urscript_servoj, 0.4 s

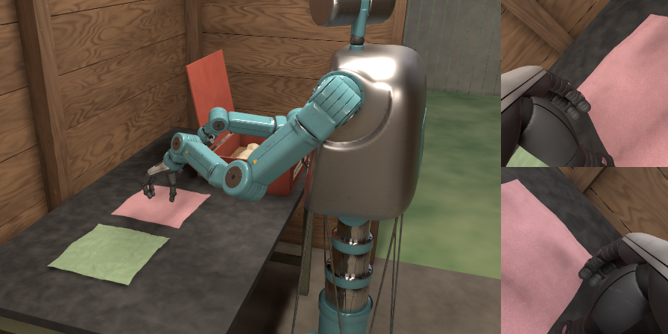R joints 40 2 -31 70 4 -67 25, 595 -92 892, 0 0 -100, 100 8 0, 58, tips 15 10 124, 21 83 125, 4 83 125. L joints 43 10 -41 72 11 -66 34, 593 109 892, 1 0 -100, -100 6 -1, 57, tips 15 -11 125, 21 -83 126, 4 -83 125. Torso joints 393. Base. Camera -166 1384 1618, 31 -86 -39, -94 -35 1
servoj([0.6988, 0.0402, -0.5332, 1.2186, 0.0760, -1.1642, 0.4393]) # right
rq_move(100) # right
set_thumb([0.015, 0.010, 0.124]) # right
set_index([0.021, 0.083, 0.125]) # right
set_middle([0.004, 0.083, 0.125]) # right
servoj([0.7444, 0.1779, -0.7081, 1.2646, 0.1974, -1.1488, 0.5853]) # left
rq_move(102) # left
set_thumb([0.015, -0.011, 0.125]) # left
set_index([0.021, -0.083, 0.126]) # left
set_middle([0.004, -0.083, 0.125]) # left
set_torso([0.393])
set_base([0.000, 0.000, 0.0000])

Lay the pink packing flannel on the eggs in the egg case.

servoj([0.6845, 0.0215, -0.4815, 1.3002, 0.0402, -1.2238, 0.4022]) # right
servoj([0.7179, 0.1525, -0.6231, 1.3449, 0.1476, -1.2148, 0.5319]) # left
rq_move(101) # left
set_thumb([0.015, -0.010, 0.125]) # left
set_torso([0.354])
